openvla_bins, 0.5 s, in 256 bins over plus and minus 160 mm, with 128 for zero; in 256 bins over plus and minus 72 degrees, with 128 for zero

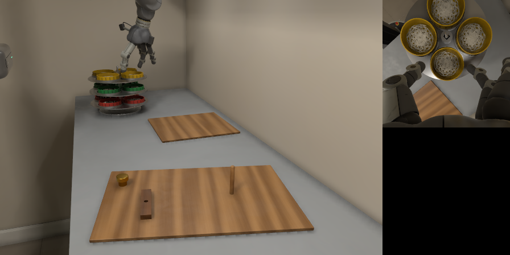R -255 -270 1440, -31 84 45, 42 -30 86, 100, tips 0 -63 176, 30 124 157, 0 61 178, -30 124 157. Base. Camera 434, -1 -94 -33

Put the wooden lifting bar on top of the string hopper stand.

144 154 55 125 142 128 107 128 133 128 128 128 128 128 113 115 128 128 128 128 128 128
